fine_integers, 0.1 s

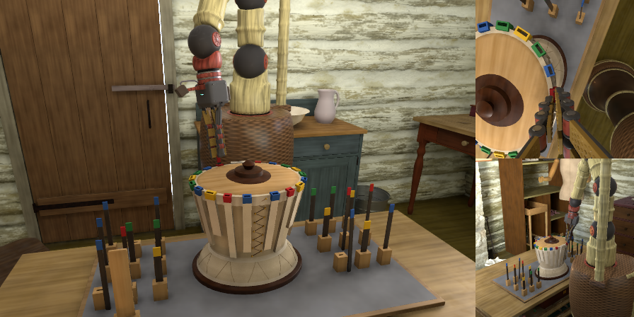R 381 -297 297, 17 5 -99, -98 -6 -17, 2. Base. Camera 1141 -642 551, -84 44 -32, 47 88 0
38124,-29693,29727,-21819,20435,-1309,157,0,0,0

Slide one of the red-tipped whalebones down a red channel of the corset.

38108,-29544,29065,-21804,20420,-1303,0,-5,-10,0
